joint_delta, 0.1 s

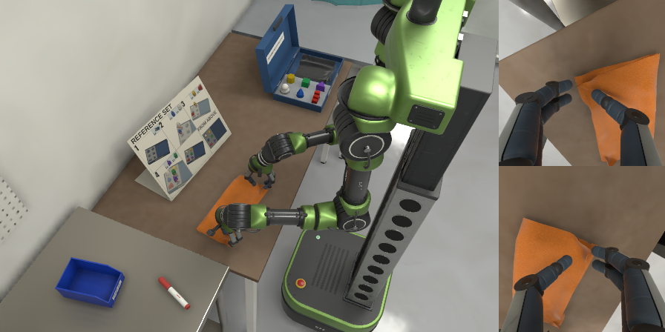R joints -47 -3 101 -20 -63 -148, 397 67 47, 0 0 -100, -95 -32 0, 28, tips 0 -23 145, 12 22 146, -12 22 146. L joints 26 -13 110 33 -74 123, 411 321 47, 0 0 -100, 89 -47 0, 28, tips 0 23 145, 12 -22 147, -12 -22 147. Torso joints 696. Base. Camera 48 952 1363, 25 -57 -78, -92 -40 -1

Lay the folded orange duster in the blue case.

R500505551509446479500t500500500i500501500m500500500 L500504554493451532501t500500500i500499500m500500501 B500500500
